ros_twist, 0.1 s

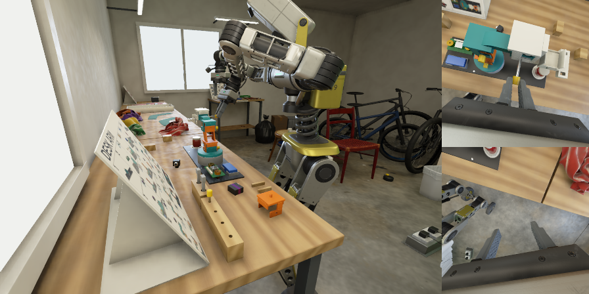R 330 -390 267, 0 0 -100, 74 -68 0, 64. L 358 -94 191, 47 17 -87, 32 -95 -1, 14. Base. Camera 405 864 352, -6 -95 -32, -100 6 -1

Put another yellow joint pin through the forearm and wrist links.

right_twist: {linear: {x: 0.000, y: 0.000, z: 0.000}, angular: {x: 0.00, y: 0.00, z: 0.00}}
right_gripper: {position: 0.064}
left_twist: {linear: {x: 0.026, y: 0.007, z: 0.000}, angular: {x: 0.00, y: 0.00, z: 0.00}}
left_gripper: {position: 0.000}
cmd_vel: {linear: {x: 0.000, y: 0.000}, angular: {z: 0.00}}
